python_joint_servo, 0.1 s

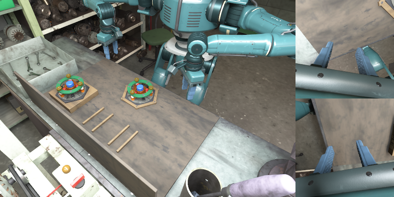R joints 76 72 -74 134 -92 95 154, 321 -268 137, 0 -1 -100, 100 -4 0, 50. L joints 99 48 -100 120 -86 84 -155, 387 169 139, 0 0 -100, -73 -69 0, 50. Torso joints 369. Base. Camera 933 313 650, -60 -36 -71, -52 86 0
right.servo_j([1.326, 1.263, -1.298, 2.342, -1.598, 1.659, 2.682])
right.gripper.move(0.050)
left.servo_j([1.730, 0.831, -1.744, 2.087, -1.510, 1.470, -2.709])
left.gripper.move(0.050)
torso.move(0.369)
base.move(0.000, 0.000, 0.000)

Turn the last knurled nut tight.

finish()
